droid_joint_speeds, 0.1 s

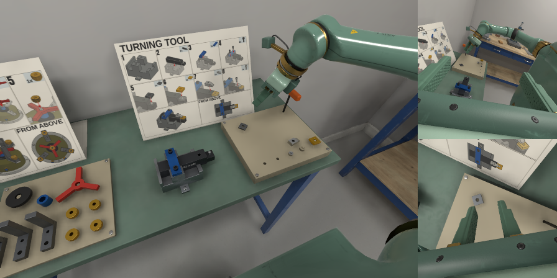R joints 92 71 -90 104 -112 74 -23, 513 -344 114, 33 23 -91, 58 -82 0, 33. L joints 34 57 1 113 -65 86 -65, 393 228 355, 5 -100 -7, -99 -5 12, 110. Torso joints 362. Base. Head -21 50. Camera 129 -28 484, 60 -23 -76, -36 -93 0

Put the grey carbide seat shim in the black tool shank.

[-0.53, -0.06, -0.04, 0.06, 0.03, -0.82, 0.00, 0.67, -0.01, 0.00, 0.02, 0.01, 0.01, 0.00, 0.00, 0.00, 0.000, 0.000, 0.000, 0.00, 0.00, 0.00]
